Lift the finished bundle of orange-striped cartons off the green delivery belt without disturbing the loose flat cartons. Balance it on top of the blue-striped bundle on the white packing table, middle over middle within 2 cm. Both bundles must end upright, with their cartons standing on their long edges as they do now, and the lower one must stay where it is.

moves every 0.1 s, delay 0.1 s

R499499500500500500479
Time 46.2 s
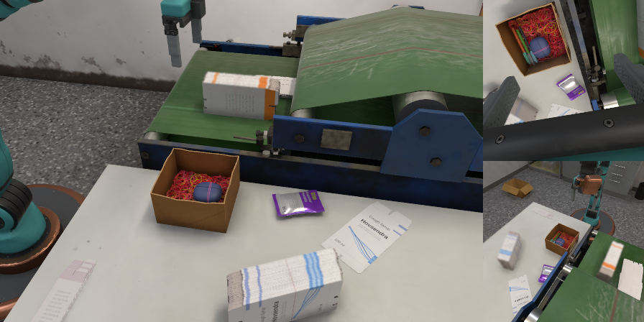C541 R468605457500600500528500596110

R503501507
R509505519500499500500
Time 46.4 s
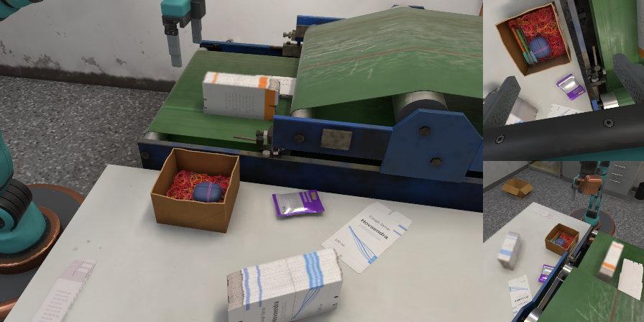C541 R468605457500600500528500596089

R518510535
R525516549500498500500
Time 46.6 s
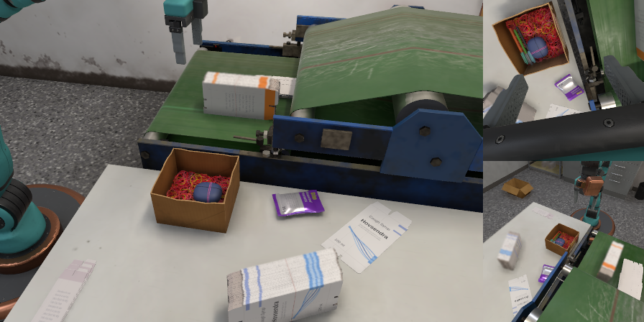C541 R470606460500600500528500596089

R530520558500498500500
R532523562500497500500
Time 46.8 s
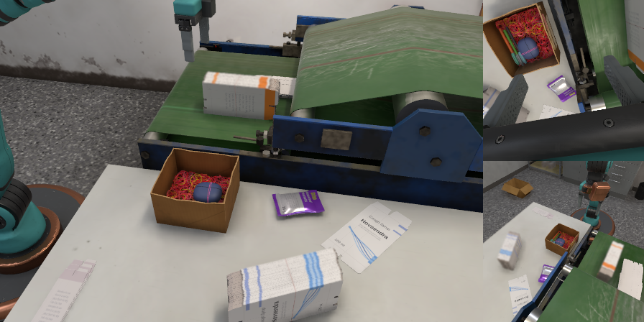C541 R474609468500600500527500596089

R532525562501497499500
R532528561501497499500
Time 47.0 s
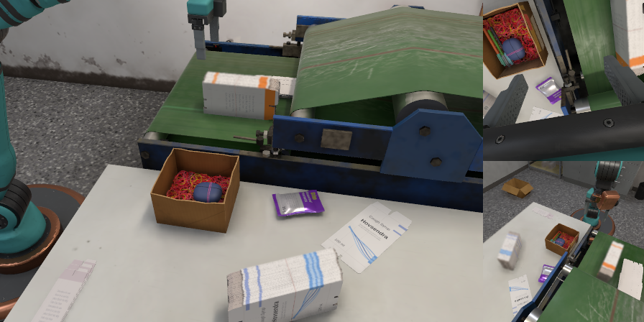C541 R481614481500600499525501597089

R531532559501497499500
R530535557501497500500
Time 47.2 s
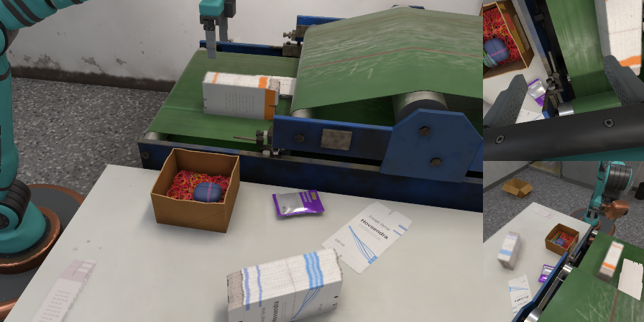C541 R485618488500600500524500597089

R528541554501497500500
R526546550501497500500
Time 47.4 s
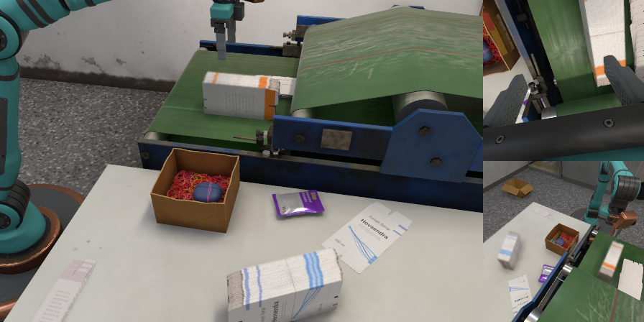C541 R490624497500600500522500598089

R521550542500497500500
R516550531
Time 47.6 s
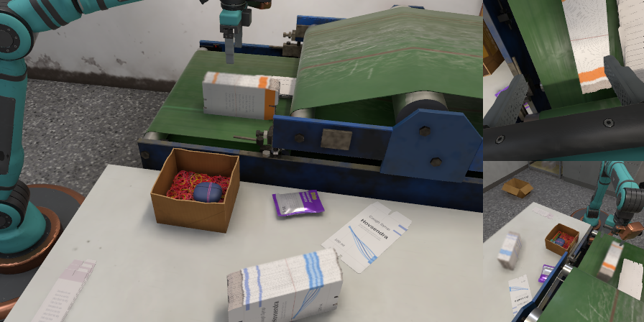C541 R494631505500600500521500598089

R510544520500498499500
R505534510
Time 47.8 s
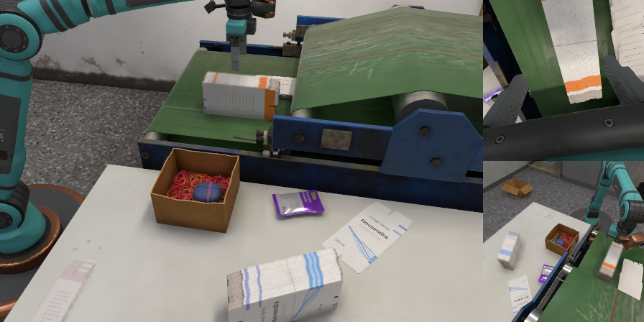C541 R497642511500600499519501598089

R501522504501499499500
R499511501
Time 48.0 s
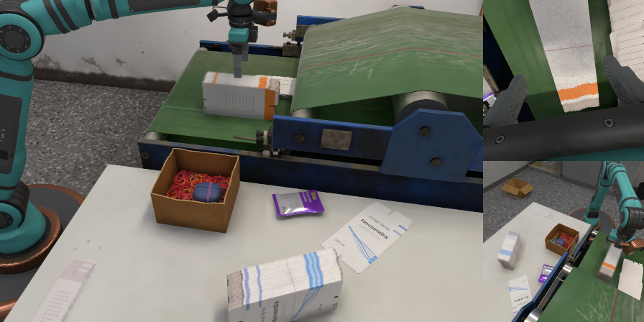C541 R498645512500600500519500598089

hold
hold
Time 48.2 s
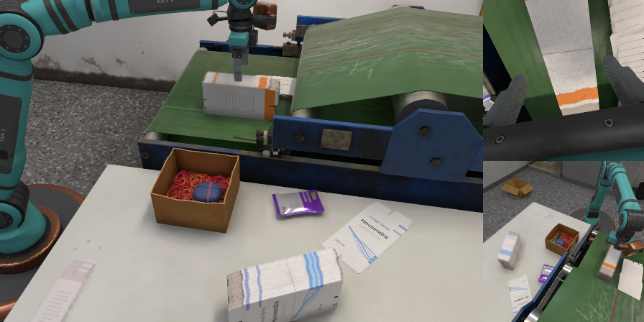C541 R498647513500600500518500598089

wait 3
R498498499
R498497499
hold
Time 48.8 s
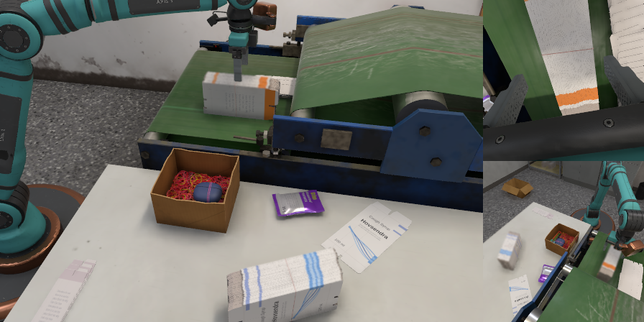C541 R498648513500600500518500598089

hold
hold
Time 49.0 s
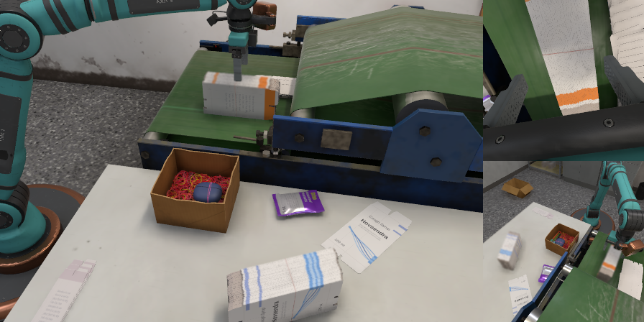C541 R498647512500600500518500598089

R499511502500500500497
R500525504500500500493
R500541505
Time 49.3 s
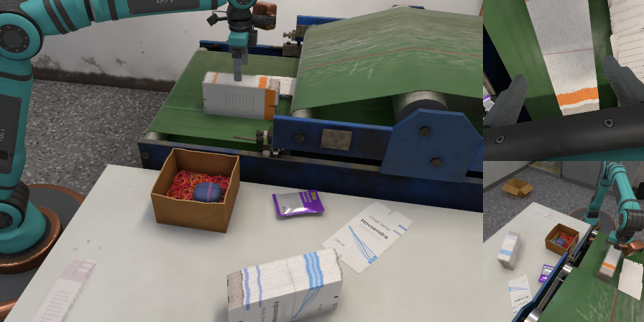C541 R498648513500600500518500598086

R500549504500501500496
R499547502
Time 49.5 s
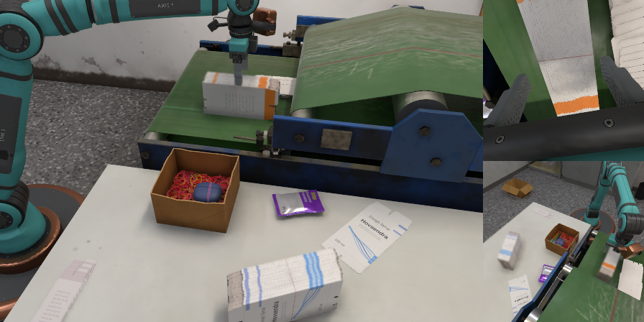C541 R498654514500600500518500598082

R499539501500501500496
R499528500
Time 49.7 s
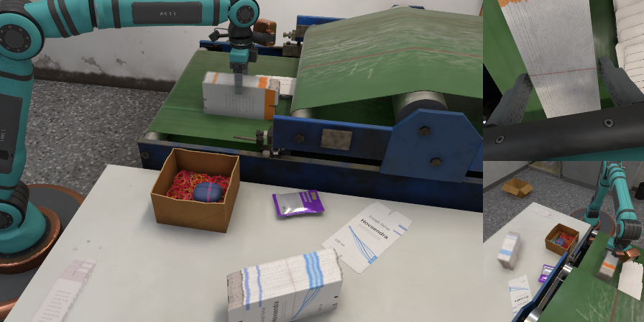C541 R498662514500600500519500598078

R499519499
hold
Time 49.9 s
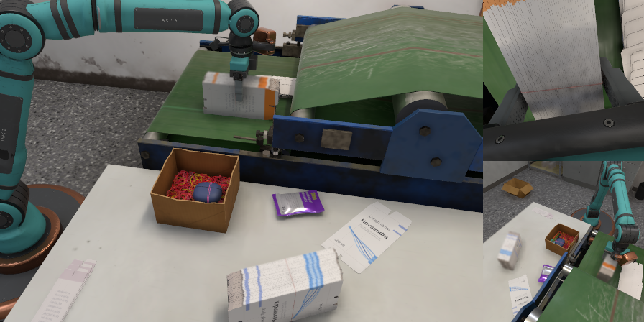C541 R498668514500600500519500598074

R499504499
hold
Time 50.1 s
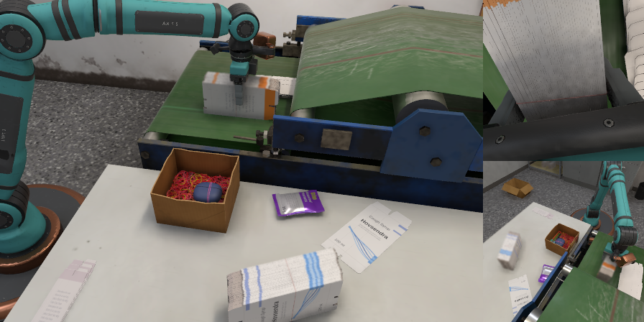C541 R498670514500600500519500598074

R499499500500500500492
hold
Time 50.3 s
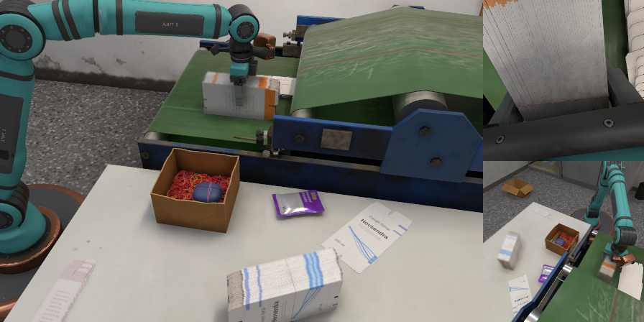C541 R498671514500600500519500598074

R499498500500500500492
R498498499500500500492
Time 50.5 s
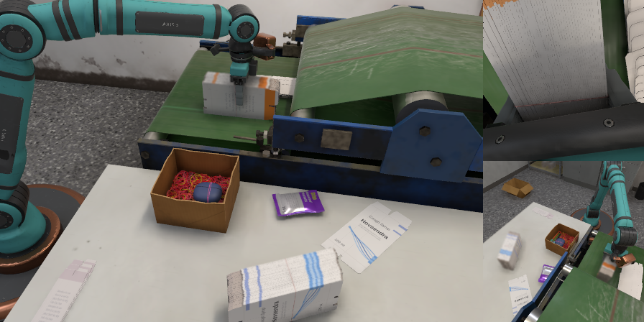C541 R498671514500600500519500598066

hold
hold
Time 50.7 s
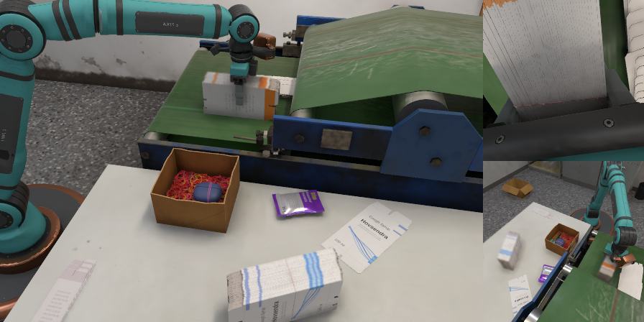C541 R498671514500600500519500598065

R498497499500500500492
R498490499
R497480499
R491466500
R484455502
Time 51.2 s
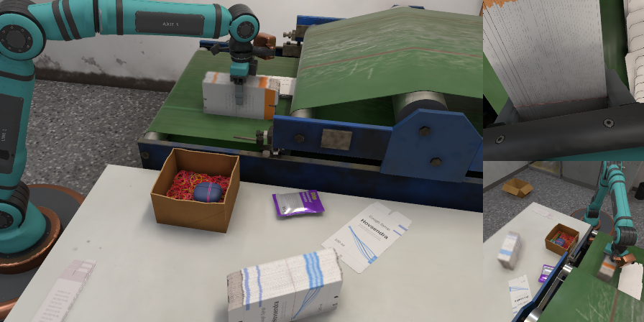C541 R498670514499600500519500598065

R476449504
R471452505
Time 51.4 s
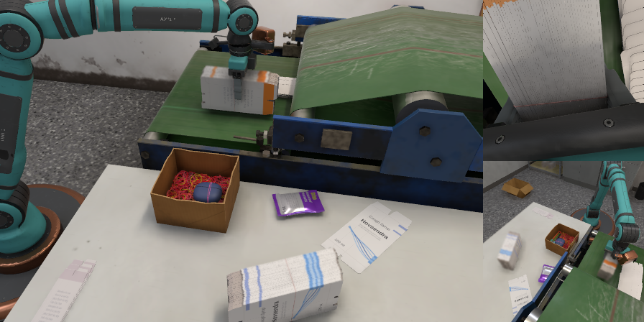C541 R496664514499600500519500598065

R472461503
R476472501
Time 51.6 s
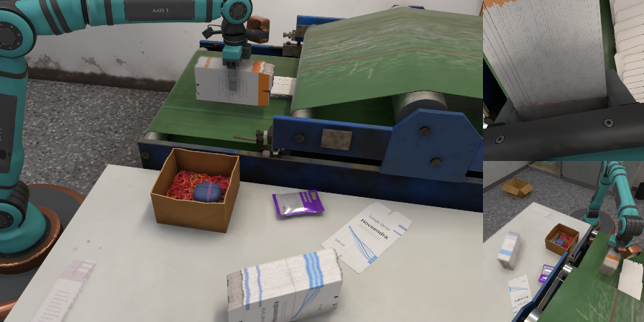C541 R492656515500600500519500598065

R484482499500499500500
hold
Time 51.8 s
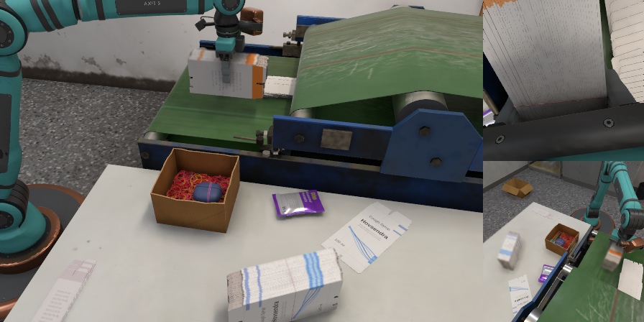C541 R488652516500600500519500598065

hold
hold
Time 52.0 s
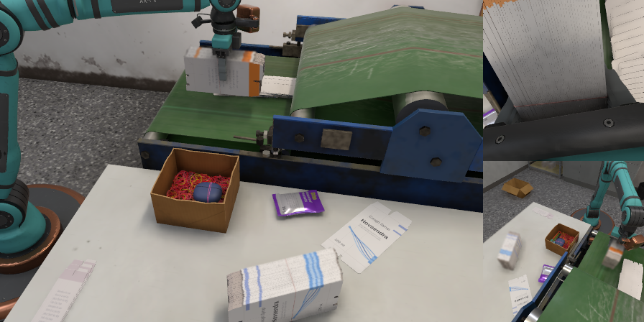C541 R486650516500600500518500598065

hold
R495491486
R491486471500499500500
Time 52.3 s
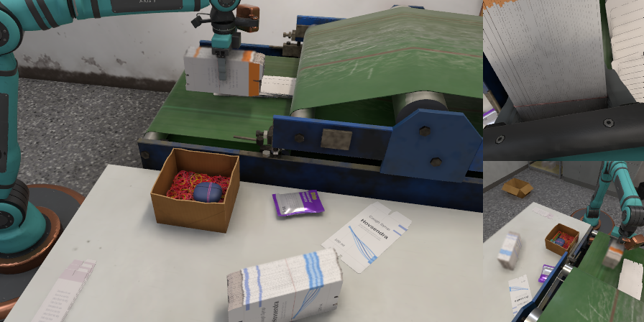C541 R486650516500600500518500598065

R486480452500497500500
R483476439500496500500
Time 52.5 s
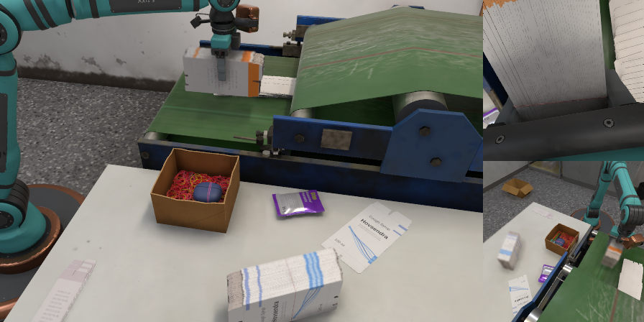C541 R485649513500600500518500598065

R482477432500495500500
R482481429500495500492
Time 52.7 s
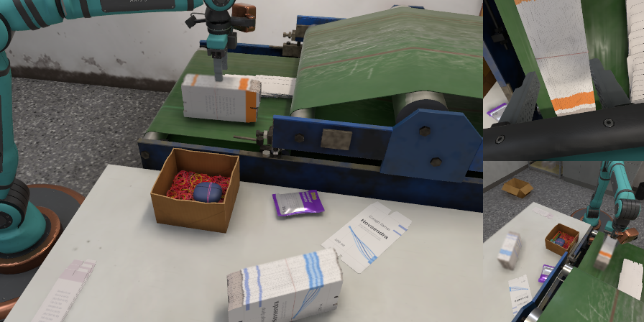C541 R483645504500600500516500599057

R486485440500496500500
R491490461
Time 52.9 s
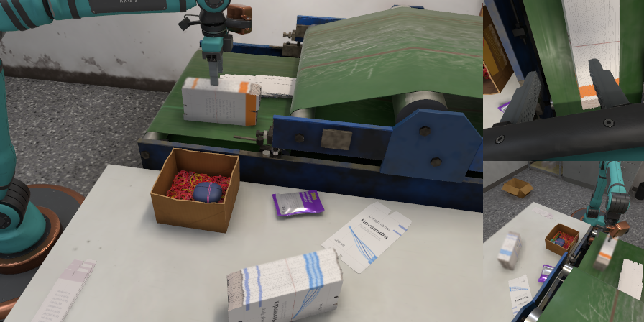C541 R480642492500600500513500599056

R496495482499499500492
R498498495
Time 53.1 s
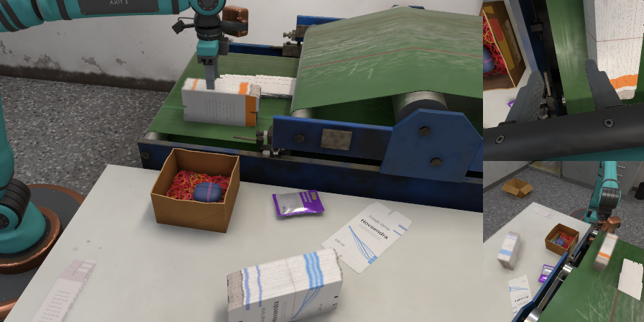C541 R478640483500600501511499599041

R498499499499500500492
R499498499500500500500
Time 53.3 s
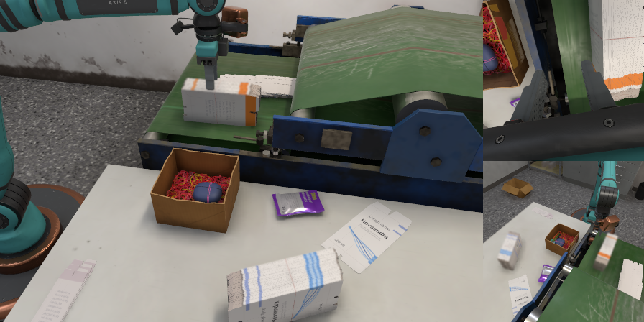C541 R478640483500600500511500599033

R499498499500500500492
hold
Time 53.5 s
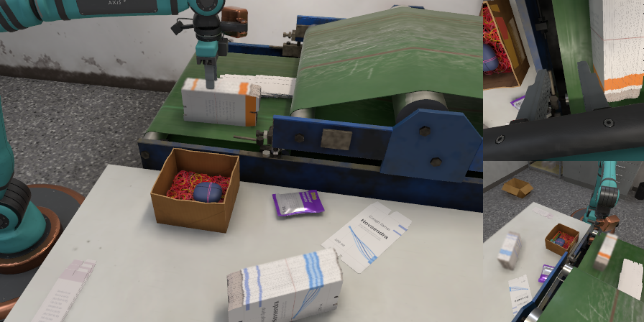C541 R478640483500600500511500599033

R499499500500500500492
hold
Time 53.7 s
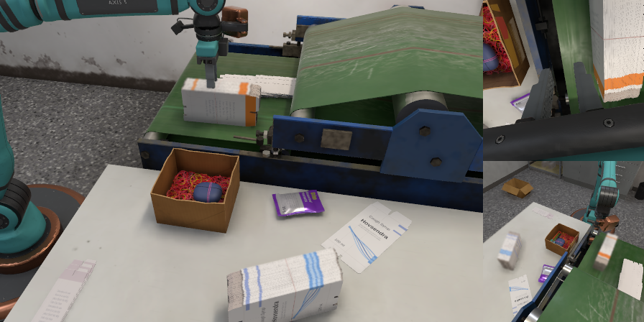C541 R478640483500600500511500599017

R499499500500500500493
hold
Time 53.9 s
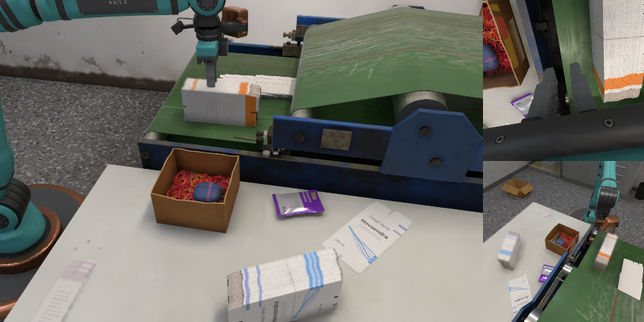C541 R479640483500600500511500599017

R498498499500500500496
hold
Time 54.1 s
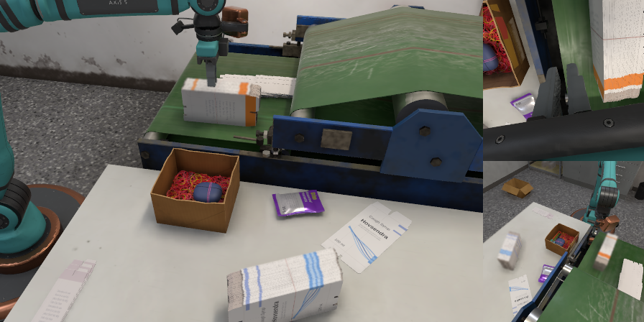C541 R479640483500600500511500599002

R499498500501500500540
R501499509501501499540
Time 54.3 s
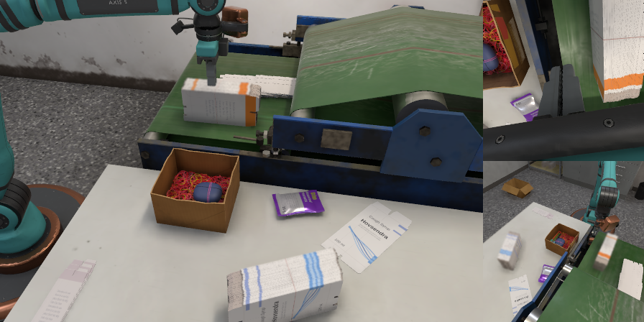C541 R478640483500600500511500599002

R504500521500501499540
R507502536500502500540
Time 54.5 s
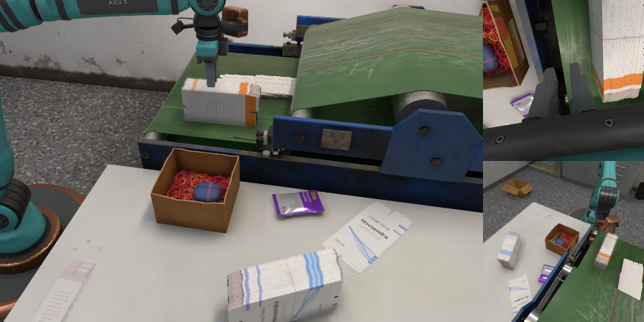C541 R479640483500600500511500599027

R509504546500503500540
R510508548500503500523
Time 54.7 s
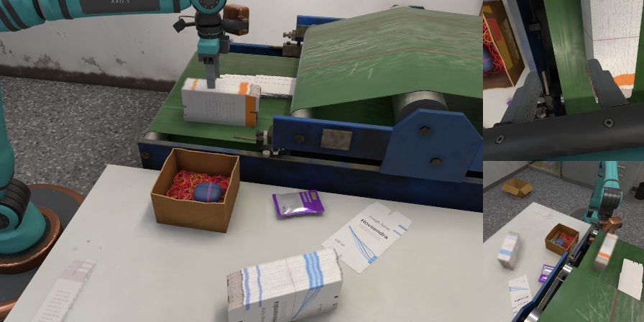C541 R480640490500600500512500599077

R509511544500503500500
R506513532
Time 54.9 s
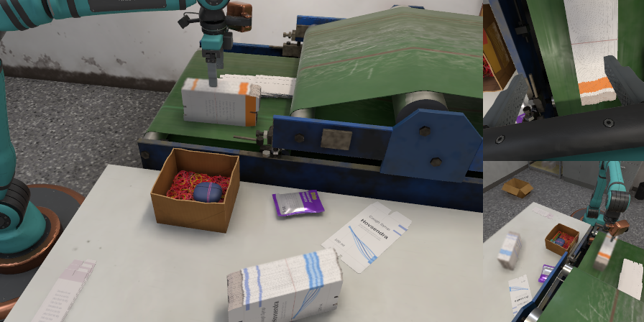C541 R481641496500600500514500599089

R503513520500502500500
R501509510
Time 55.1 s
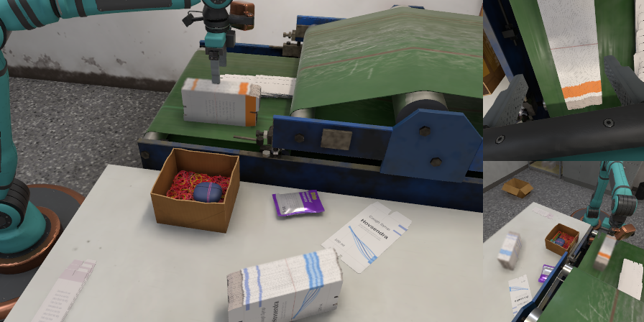C541 R483644503500600500515500599089

hold
R499501501
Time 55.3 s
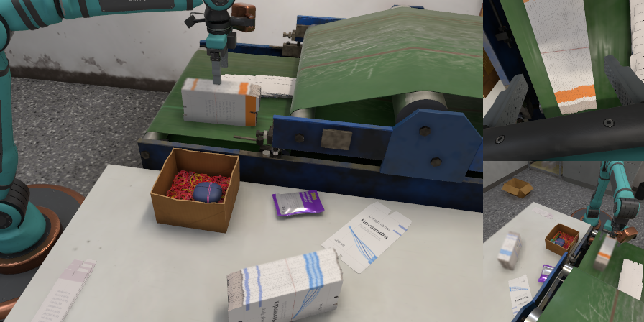C541 R483646505500600499516501599089

hold
hold
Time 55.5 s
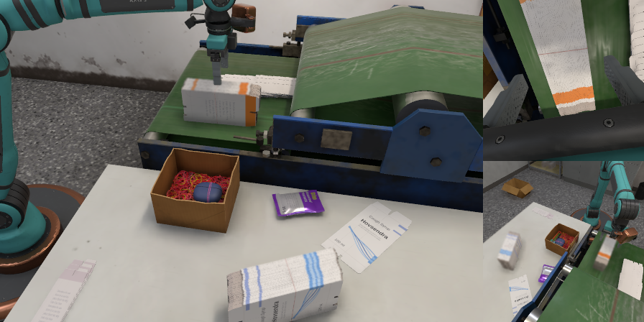C541 R483646505500600500516501599089

hold
R499512499501500499496
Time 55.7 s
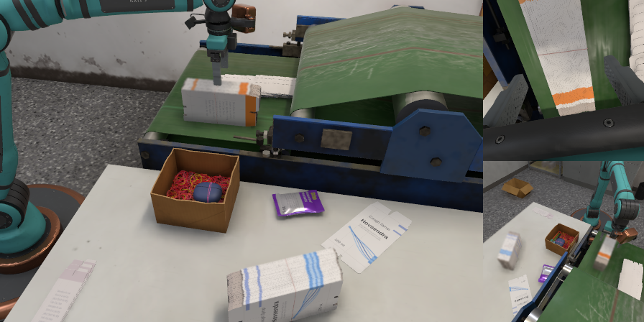C541 R483646505500600500516500599089

R499526499501500499493
R499543500
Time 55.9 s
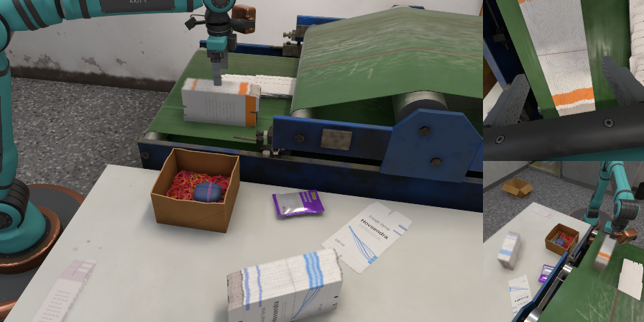C541 R483649505500600500516500599082

R499551500500500500495
R499549500
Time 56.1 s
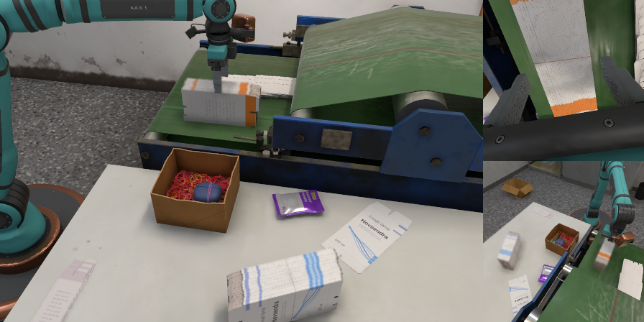C541 R483655505500600500516500599077

R499541500500500500496
R499528499
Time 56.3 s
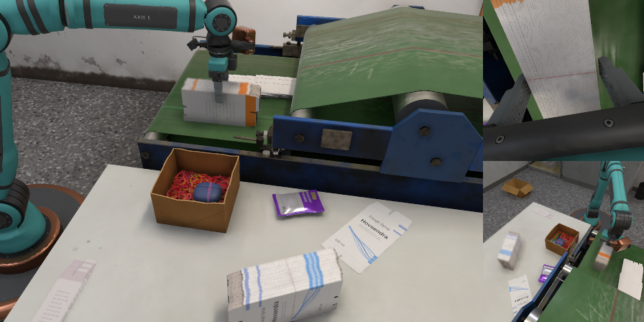C541 R484664506500600500516500599073

R499519499
R499510499
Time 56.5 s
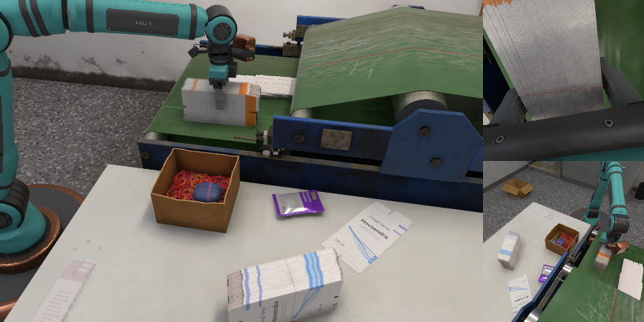C541 R484668506500600500516500599073

hold
hold
